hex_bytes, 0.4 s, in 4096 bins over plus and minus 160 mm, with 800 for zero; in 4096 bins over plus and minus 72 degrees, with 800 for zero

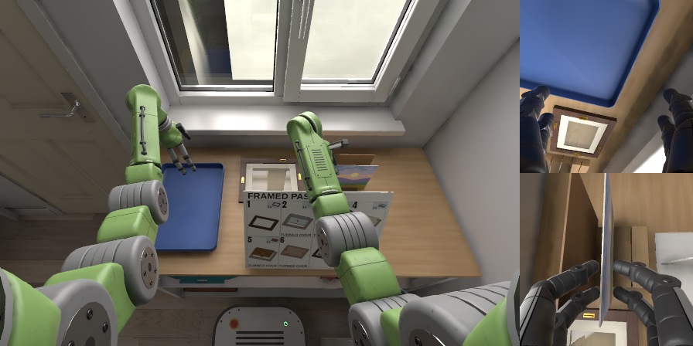R 246 691 482, 50 86 9, 3 9 -100, 15, tips 18 -15 146, 18 15 146, -18 16 147, -18 -16 146. L -266 682 539, 20 98 6, -27 0 96, 126, tips 18 74 147, 18 -74 147, -18 -74 147, -18 74 147. Base. Head 0 56. Camera 851, 0 83 55, 100 0 0

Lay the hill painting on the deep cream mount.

7FD806804800800800EB58008228028007D57FE8007D58098008267FD800800800800800800000800800800800800800800800800800800800800800800800800
